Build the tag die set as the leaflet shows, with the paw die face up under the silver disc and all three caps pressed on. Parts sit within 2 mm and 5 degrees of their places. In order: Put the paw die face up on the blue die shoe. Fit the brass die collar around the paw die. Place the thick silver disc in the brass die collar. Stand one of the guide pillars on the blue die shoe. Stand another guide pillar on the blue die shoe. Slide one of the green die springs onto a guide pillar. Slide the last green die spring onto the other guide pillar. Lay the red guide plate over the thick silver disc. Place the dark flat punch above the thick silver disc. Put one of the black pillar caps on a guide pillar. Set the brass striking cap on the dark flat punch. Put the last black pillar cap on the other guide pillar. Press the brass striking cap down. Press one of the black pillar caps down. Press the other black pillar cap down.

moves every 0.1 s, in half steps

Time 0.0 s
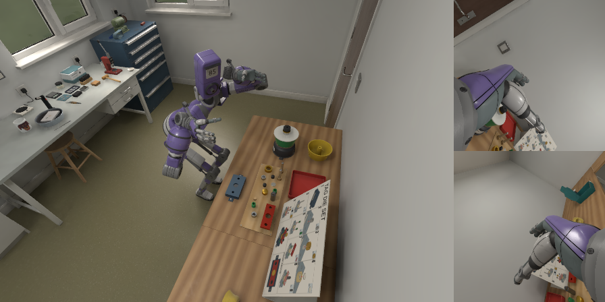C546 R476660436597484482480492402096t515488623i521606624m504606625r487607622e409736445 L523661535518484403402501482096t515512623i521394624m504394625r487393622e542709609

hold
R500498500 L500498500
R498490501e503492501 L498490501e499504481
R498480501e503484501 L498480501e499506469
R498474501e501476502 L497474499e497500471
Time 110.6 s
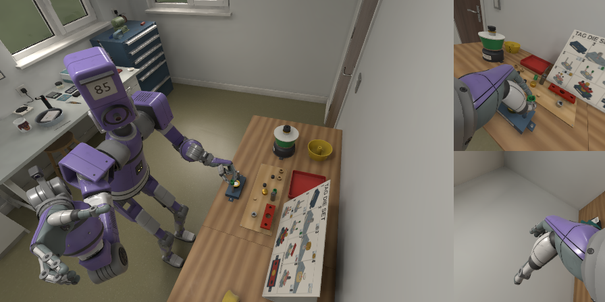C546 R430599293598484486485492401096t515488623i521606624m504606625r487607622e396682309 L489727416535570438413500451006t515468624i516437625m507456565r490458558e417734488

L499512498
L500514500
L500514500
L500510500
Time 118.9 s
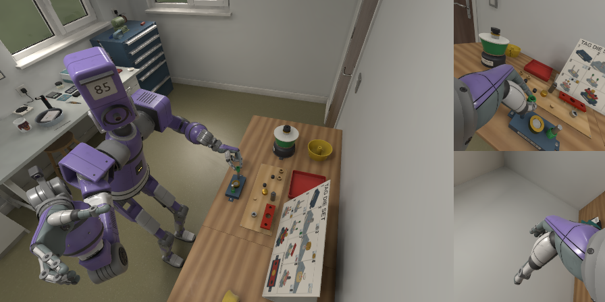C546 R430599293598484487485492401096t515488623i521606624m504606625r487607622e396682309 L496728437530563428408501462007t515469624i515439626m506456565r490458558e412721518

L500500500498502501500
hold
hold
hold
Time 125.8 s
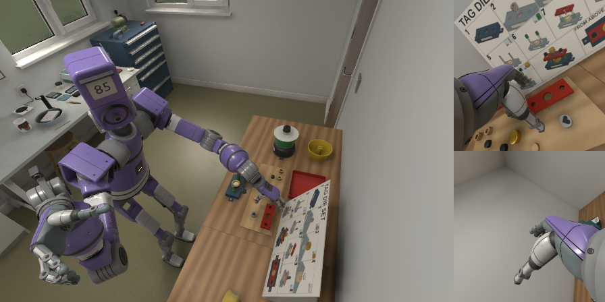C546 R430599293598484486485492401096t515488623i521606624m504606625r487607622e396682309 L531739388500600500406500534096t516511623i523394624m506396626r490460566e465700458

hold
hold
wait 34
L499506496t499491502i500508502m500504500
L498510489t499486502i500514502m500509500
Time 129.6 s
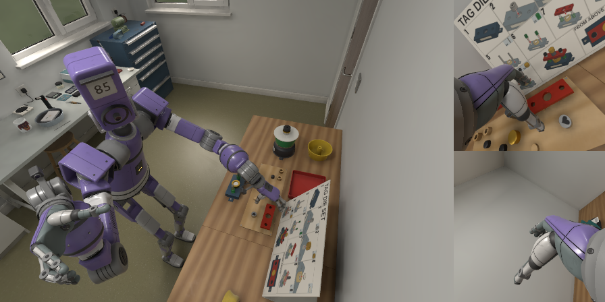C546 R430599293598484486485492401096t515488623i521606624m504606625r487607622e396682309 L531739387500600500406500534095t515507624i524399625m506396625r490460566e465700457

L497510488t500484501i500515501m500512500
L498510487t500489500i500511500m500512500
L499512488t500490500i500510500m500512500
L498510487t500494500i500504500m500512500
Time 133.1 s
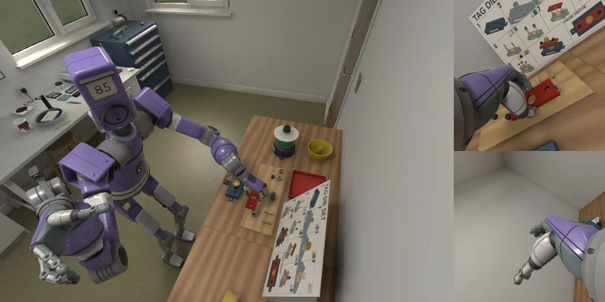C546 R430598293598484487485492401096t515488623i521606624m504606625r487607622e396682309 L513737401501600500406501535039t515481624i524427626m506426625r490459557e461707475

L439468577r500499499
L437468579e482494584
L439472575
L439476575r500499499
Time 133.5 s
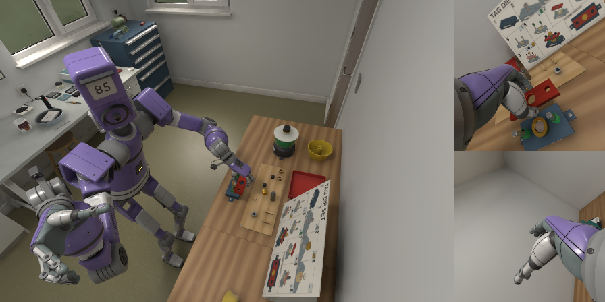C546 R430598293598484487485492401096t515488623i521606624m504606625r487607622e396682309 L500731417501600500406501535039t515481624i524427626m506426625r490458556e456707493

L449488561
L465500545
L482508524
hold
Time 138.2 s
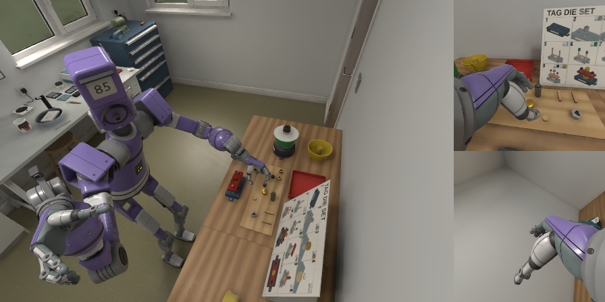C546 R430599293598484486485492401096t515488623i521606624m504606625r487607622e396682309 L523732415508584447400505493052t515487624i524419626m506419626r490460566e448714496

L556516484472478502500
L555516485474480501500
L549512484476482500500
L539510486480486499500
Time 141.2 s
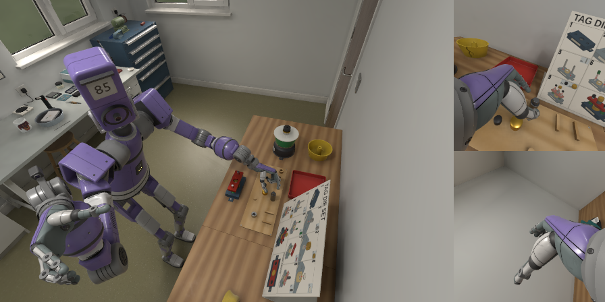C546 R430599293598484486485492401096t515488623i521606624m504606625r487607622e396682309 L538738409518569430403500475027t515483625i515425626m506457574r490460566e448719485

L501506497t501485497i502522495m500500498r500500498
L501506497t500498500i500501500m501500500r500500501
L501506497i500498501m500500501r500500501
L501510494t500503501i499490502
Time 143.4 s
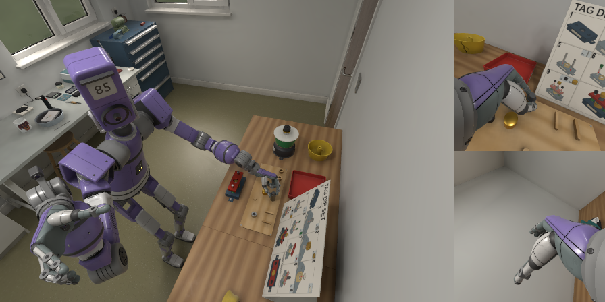C546 R430599293598484486485492401096t515488623i521606624m504606625r487607622e396682309 L538743406518569430403500475008t515469624i516435625m506457572r490460563e448720481

L498488501i501509498m500500497r500500497
L491468504m500500497r500500497
L470452513500496500500m500500497r500500497
L437454528500490500500
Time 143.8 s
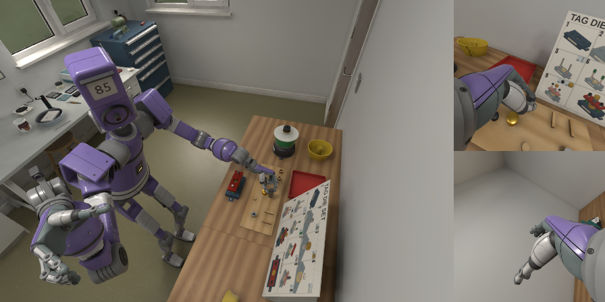C546 R430599293598484486485492401096t515488623i521606624m504606625r487607622e396682309 L534736408520570431404500472008t515469624i515434625m506456568r490459560e447721483

L413460539500486500500t501491497i501510497m500500497r500499497
L403464542500484500500e443524548
L403466542500484500500m500500497r500499498e444518545
L401470543500484500500e441518542
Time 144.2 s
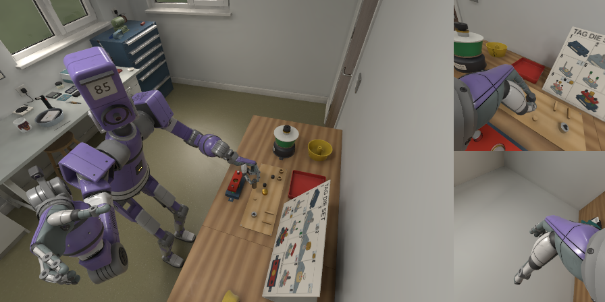C546 R430598293598484487485492401096t515488623i521606624m504606625r487607622e396682309 L513729417528569434408500461008t514469624i515435625m506456565r490458557e434726492

L404474543500486500500t502490498m500499498r500499499
L405478542500486500500
L421488534500488500500
L445504522501490502500
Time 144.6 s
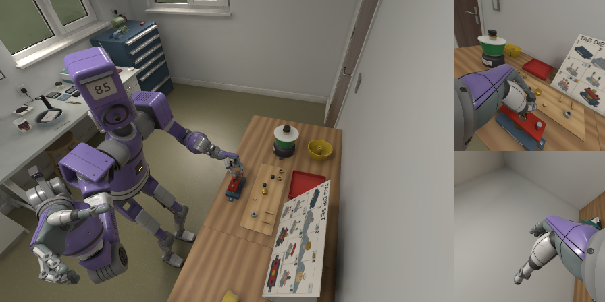C546 R430598293598484487485492401096t515488623i521606624m504606625r487607622e396682309 L495725425535569437412501452009t515469625i515435625m506455563r490457556e422729499

L470510513
L489506505
hold
hold
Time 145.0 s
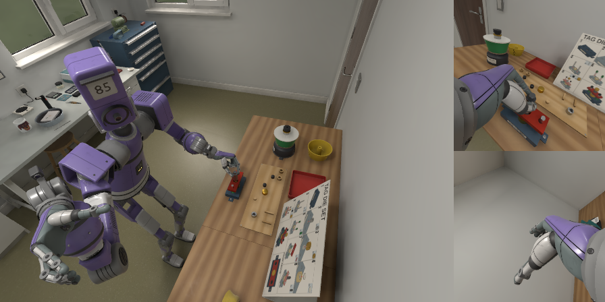C546 R430599293598484486485492401096t515488623i521606624m504606625r487607622e396682309 L493726426535570438413500451009t515469625i515435625m506455563r490457556e418730500

hold
hold
L499506498e498498504
L498512497e495498503
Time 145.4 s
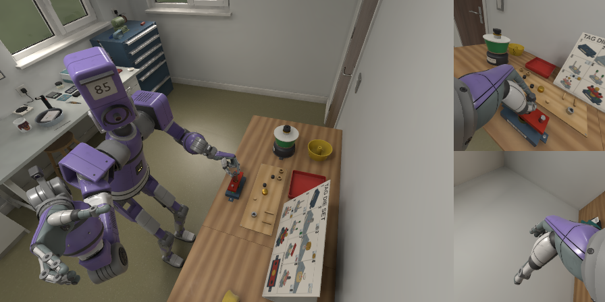C546 R430598293598484486485492401096t515488623i521606624m504606625r487607622e396682309 L493727426535570438413500451009t515469625i515435625m506455563r490457556e418730500

L499516498e492500503
L499514498e492502503
L500508500e495502503
Le498500501
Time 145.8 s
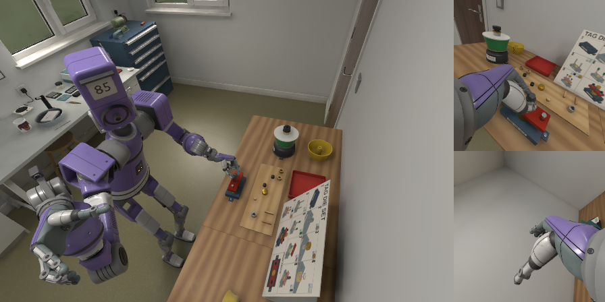C546 R430599293598484486485492401096t515488623i521606624m504606625r487607622e396682309 L493730426535570438413500451009t515469625i515435625m506455563r490457556e416730501

hold
hold
hold
L500514500
L500526500
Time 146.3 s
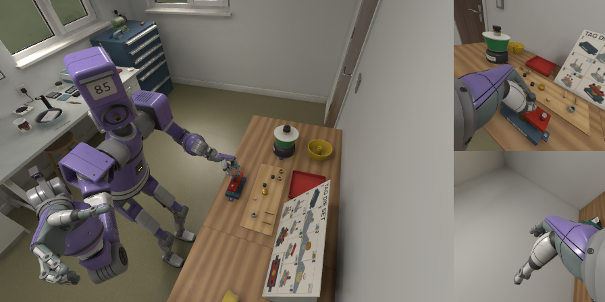C546 R430599293598484486485492401096t515488623i521606624m504606625r487607622e396682309 L493731426535570438413500451009t515469625i515435625m506455563r490457556e416730501

L497528499
L497520499
L500510500
hold
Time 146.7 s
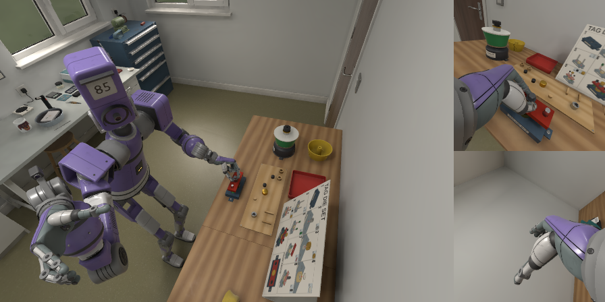C546 R430599293598484486485492401096t515488623i521606624m504606625r487607622e396682309 L492736426535570438413500451009t515469625i515435625m506455563r490457556e413730501

hold
L500502500t501492498i501507498
Lt500497500i500502500
Lt500501500i500499500
Lt500501500i500499500
Lt500502500i500498500
Lt500502500i500498500
Lt500506500i500496500m500500502r500501501
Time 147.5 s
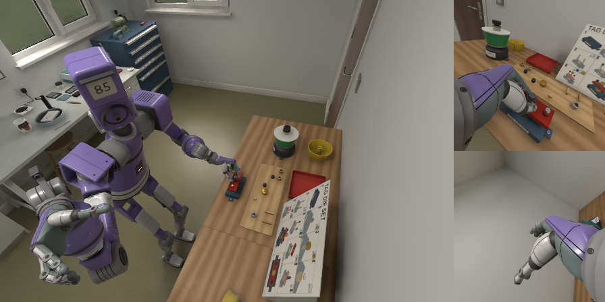C546 R430599293598484486485492401096t515488623i521606624m504606625r487607622e396682309 L493736426535570438413500451013t515472625i515432625m506455563r490457556e413730501

Li500497500m500501506r500501505
Li500499500m500501507r500501505
L499496503m500501507r500501506
L495482513500502500500m500500505r500501505
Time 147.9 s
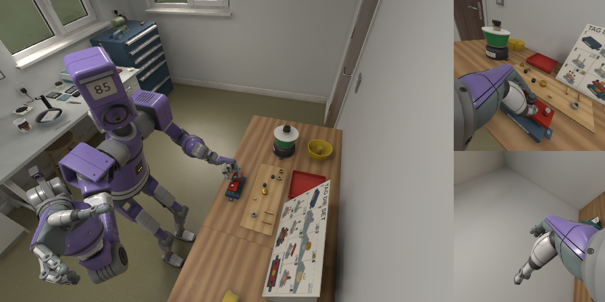C546 R430599293598484486485492401096t515488623i521606624m504606625r487607622e396682309 L492736426535570438413500451019t515477625i515430625m506457570r490459562e413730501

L493466526500506500500m500500502r500501504e514478534
L514458539504514502500m500499502e533458560
L543466546507524503500e549442569
L570498532507526503500e552448552
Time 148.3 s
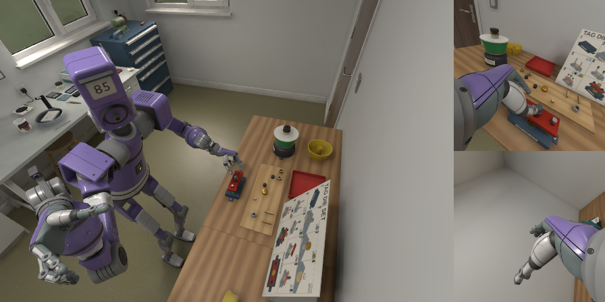C546 R430598293598484486485492401096t515488623i521606624m504606625r487607622e396682309 L496728434528572436408500460019t515477625i515430625m506456574r490460566e419722513

L588530513506524501500e552464520
L596546503506522501500e555474499
L594554499506520501500e553482486
L591556499506518501500e555484478
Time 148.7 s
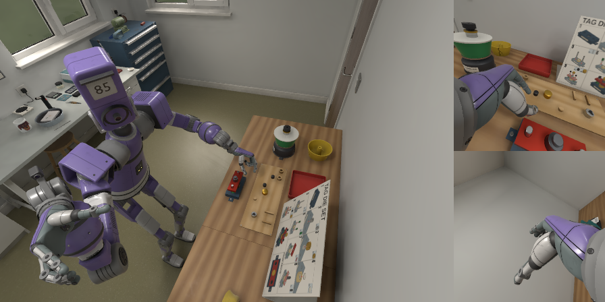C546 R430599293598484486485492401096t515488623i521606624m504606625r487607622e396682309 L515737435516575436403500477019t515477625i515430625m506456574r490460566e431716514

L585552498504518499500
L565540497503514501500
L544528497503508501500
L522516497
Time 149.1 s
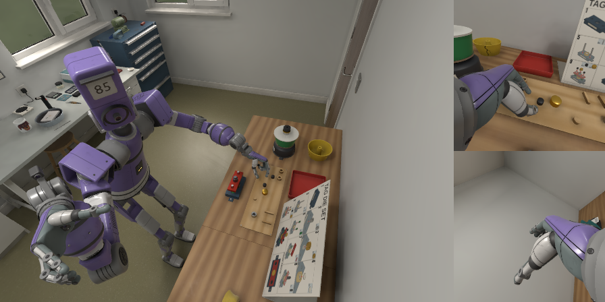C546 R430599293598484486485492401096t515488623i521606624m504606625r487607622e396682309 L529745435508576436401500487019t515477625i515430625m506456574r490460566e441713509

hold
hold
hold
L500500500500502500500
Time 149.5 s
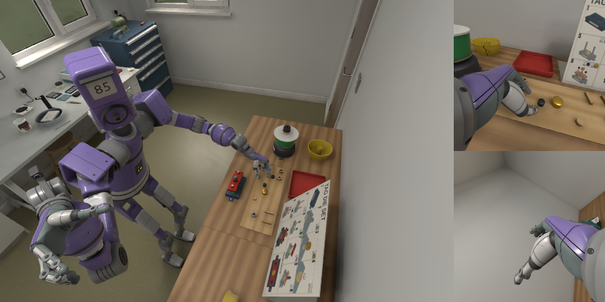C546 R430599293598484486485492401096t515488623i521606624m504606625r487607622e396682309 L530746435509577436401500487019t515477625i515430625m506456574r490460566e441713508

hold
hold
hold
L500508486t500499500i500501500
L503514472
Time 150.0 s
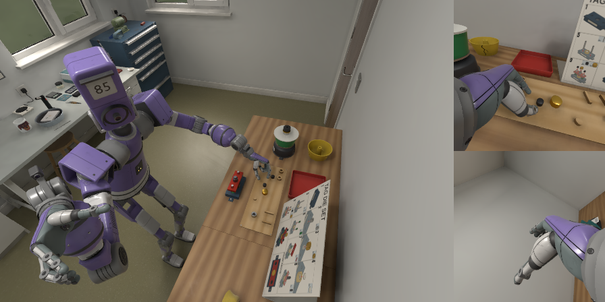C546 R430598293598484486485492401096t515488623i521606624m504606625r487607622e396682309 L530747433508577436401500488018t515477625i515430625m506456574r490460566e441713507

L504518466
L503520472
L503520479
L502514484
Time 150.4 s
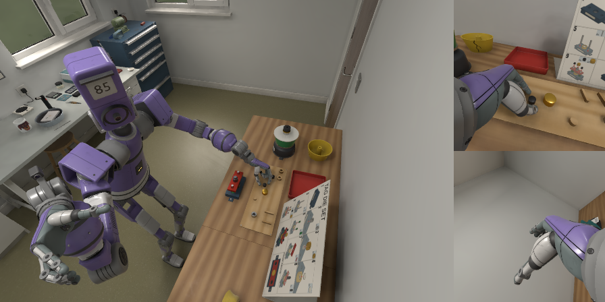C546 R430599293598484486485492401096t515488623i521606624m504606625r487607622e396682309 L531751427508577436401500488018t515476625i515430625m506456574r490460566e442716502

L500508493
hold
hold
hold
Lt500500499
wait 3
Lt500499500i500503500
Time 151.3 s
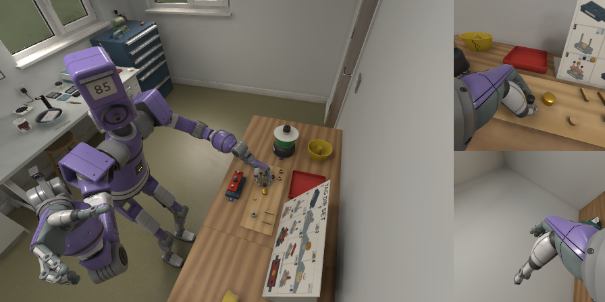C546 R430599293598484486485492401096t515488623i521606624m504606625r487607622e396682309 L530752427508577436401500488017t515476624i515430625m506456574r490460566e442717501

Lt500497500i500505500
Li500505500
Lt500497501i500505500
Lt500497501i500505500
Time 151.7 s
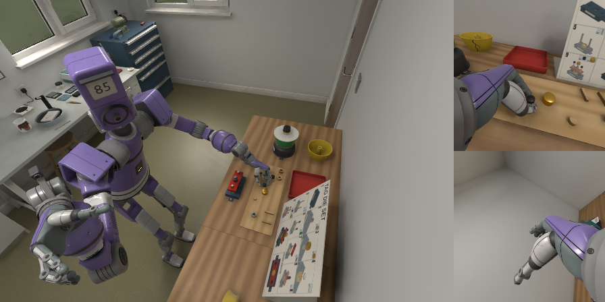C546 R430599293598484486485492401096t515488623i521606624m504606625r487607622e396682309 L530752427508577436401500488011t515473624i515436626m506456574r490460566e442717501

Lt500496500i501505500
Lt500495500i501505500
Lt499497500
Lt500495499i500504499
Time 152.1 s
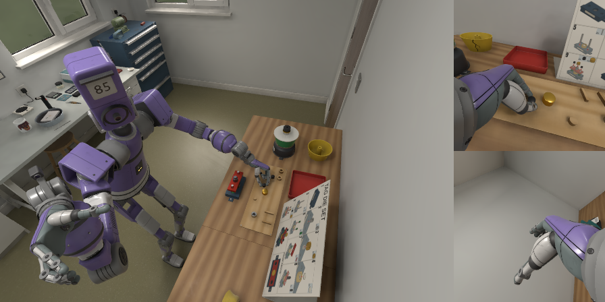C546 R430599293598484486485492401096t515488623i521606624m504606625r487607622e396682309 L530752427508577436401500488007t515470625i516439626m506456574r490460566e442717501

Lt500492497i501507497m500500497r500500497
L500496500
L500476500t500491498i501509498m500500497r500500497
L497454499500504500500t501491498i501509498m500500497r500500497
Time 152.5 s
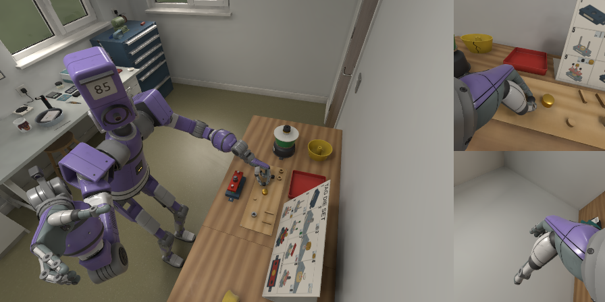C546 R430599293598484486485492401096t515488623i521606624m504606625r487607622e396682309 L530748427508577436401500488006t515469624i516440626m506456571r490460562e442716501

L478446493500518500500m500500497
L456452489500532500500m500500497r500500497
L444460485500538500500
L443466483500538500500m500500497r500499498
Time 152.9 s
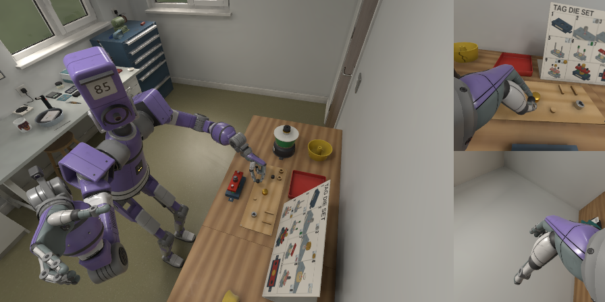C546 R430598293598484487485492401096t515488623i521606624m504606625r487607622e396682309 L520739424494577436401501510006t515469624i516440626m507456568r490460559e444710508

L444474482498538501500
L443476483499540503500
L443478483501540502500m500500498r500499499
L444476482500538500500
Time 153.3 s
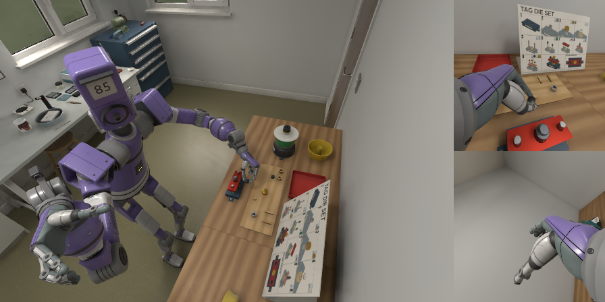C546 R430599293598484486485492401096t515488623i521606624m504606625r487607622e396682309 L507733420475577441408500539006t515469624i516440626m507456565r490458558e445705512

L443478480498538501500
L444482482498538501500
L444486482500538500500
L447490483500536500500
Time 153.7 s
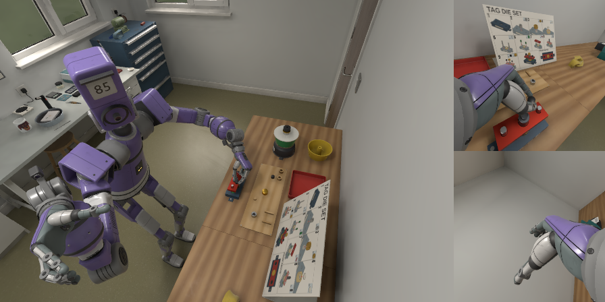C546 R430599293598484486485492401096t515488623i521606624m504606625r487607622e396682309 L495730417460577450422500562006t515469624i516440626m507456564r490458557e446704513

L462500487498526501500
L477508491498518501500
L489508498
L497502499501502502500
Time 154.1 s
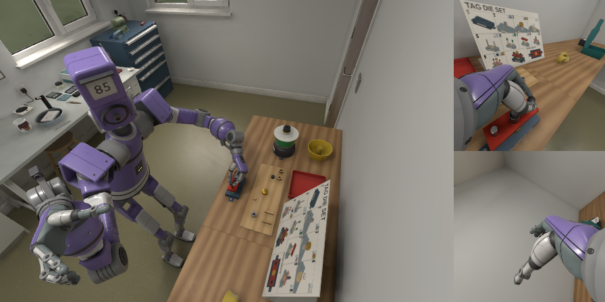C546 R430599293598484486485492401096t515488623i521606624m504606625r487607622e396682309 L490731415455576454429501571006t515469624i516440626m507456564r490458557e447705511

L500500500
hold
hold
L503504498
L505510497
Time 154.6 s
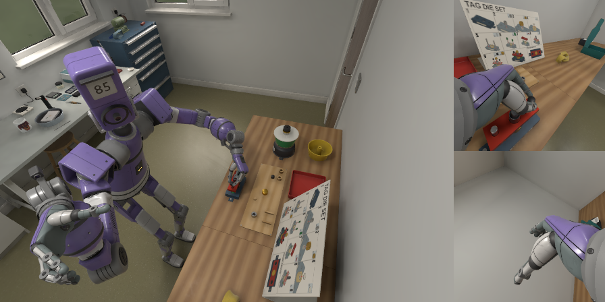C546 R430598293598484486485492401096t515488623i521606624m504606625r487607622e396682309 L490731415454576455429500571006t515469624i516440626m507456564r490458557e447705511

L503512498
L502510499
L500512500
L500512500
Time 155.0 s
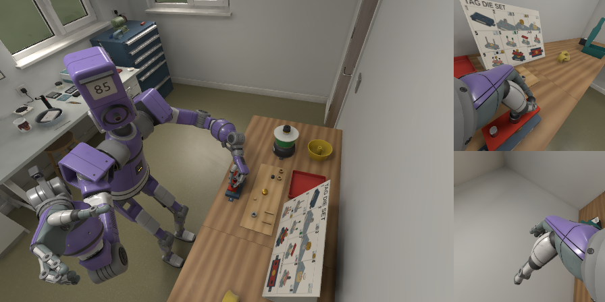C546 R430599293598484486485492401096t515488623i521606624m504606625r487607622e396682309 L490733415454576454429500571006t515469624i516440626m507456564r490458557e447706510

L500508500
hold
hold
hold
L500502500t501496499i501505499
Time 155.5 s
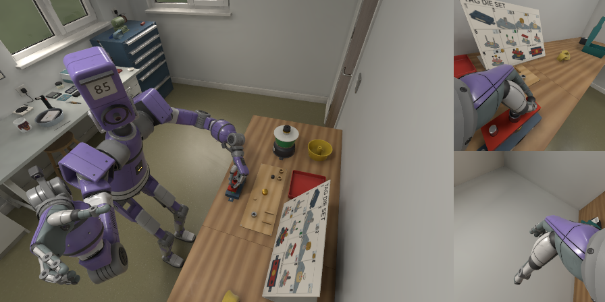C546 R430599293598484486485492401096t515488623i521606624m504606625r487607622e396682309 L490734415454576455429500571006t515469624i516440626m507456564r490458557e447706510

Lt500501500i500501500
Li500499500
Lt500501500i500498500
Lt500502500i500497500
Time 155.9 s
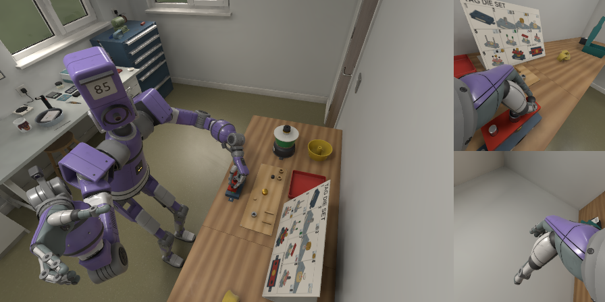C546 R430599293598484486485492401096t515488623i521606624m504606625r487607622e396682309 L490734415454576455429500571009t516471625i516438626m507456564r490458557e447706510

Lt500503500i500497500
Lt499505500i499493500m500501503r500501503
Lt499502500i499495500m500501505r500501505
Lm500500504r500501506
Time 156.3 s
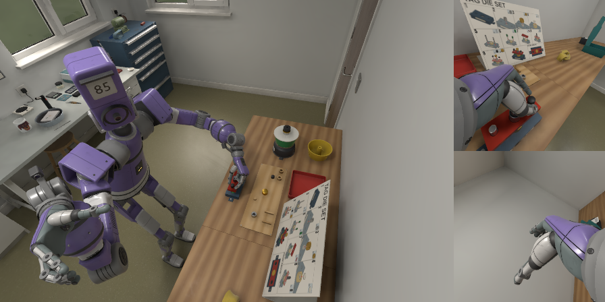C546 R430599293598484486485492401096t515488623i521606624m504606625r487607622e396682309 L490735415454576455429500571016t515475625i515432626m507457568r490459561e447706510

L503496501t500499500i500499499m500500502r500501505
L509478506500496500500t500505500i500494499m500500502
L517462510497488499500t500506500i500493500r500500502
L533464516494478502500m500500502
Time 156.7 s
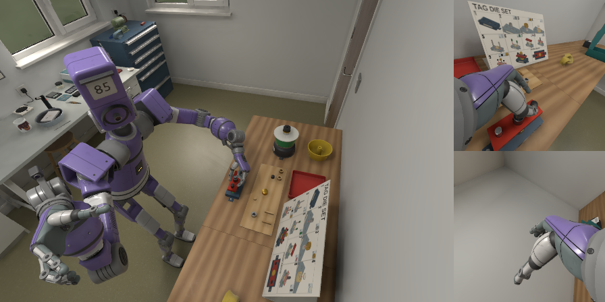C546 R430598293598484486485492401096t515488623i521606624m504606625r487607622e396682309 L493729416457576451425501566023t515479625i515426626m507457570r490460565e447705511

L549480520492468503500i500498500m499500504e497488517
L559502520492464503500
L563520518492464503500m500500503
L561532515491464504500
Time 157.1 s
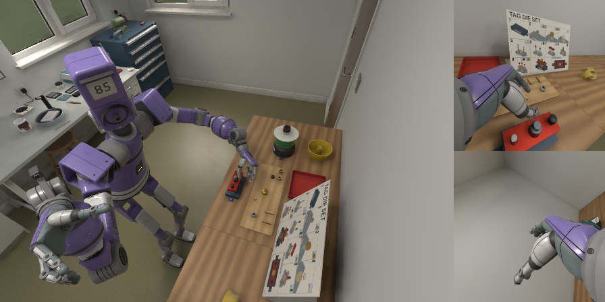C546 R430599293598484487485492401096t515488623i521606624m504606625r487607622e396682309 L507730420470571437411502545025t515481625i515425625m506457574r490460566e446704513

L562540514491462504500
L564546512492462503500
L564546512492462503500
L561546512492464503500
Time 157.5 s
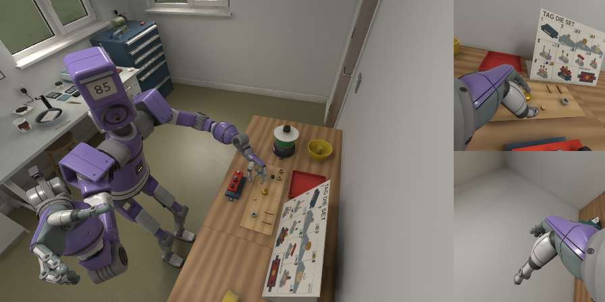C546 R430599293598484486485492401096t515488623i521606624m504606625r487607622e396682309 L521739422487566426402501518025t515481625i515425625m506457574r490460566e444709509

L556544511492466503500
L544536509494472502500
L531524506497482499500
L517512503
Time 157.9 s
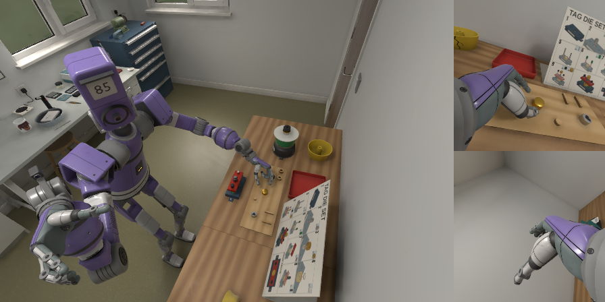C546 R430599293598484486485492401096t515488623i521606624m504606625r487607622e396682309 L530746424499563422400500501025t515481625i515425625m506457574r490460566e444714504

L504502499500496500500
L500500500
L500502500500500500500
L500500500
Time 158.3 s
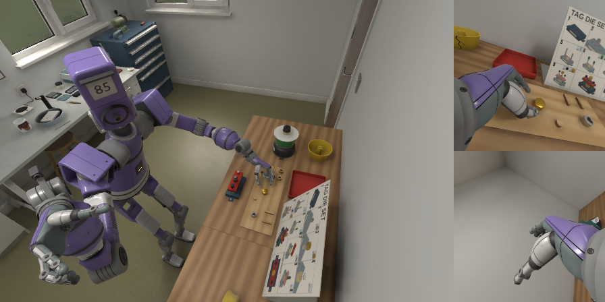C546 R430599293598484486485492401096t515488623i521606624m504606625r487607622e396682309 L530746424500563422400500500025t515481625i515425625m506457574r490460566e444714503

hold
hold
hold
L499508488
L498516475
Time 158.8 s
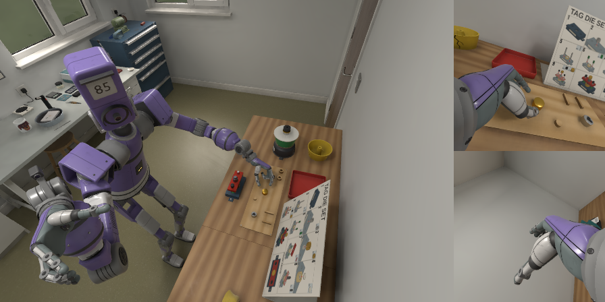C546 R430598293598484486485492401096t515488623i521606624m504606625r487607622e396682309 L530747422500563422400500500025t515481625i515425625m506457574r490460566e444715503

L498520468
L500518471
L500516478
L499512484
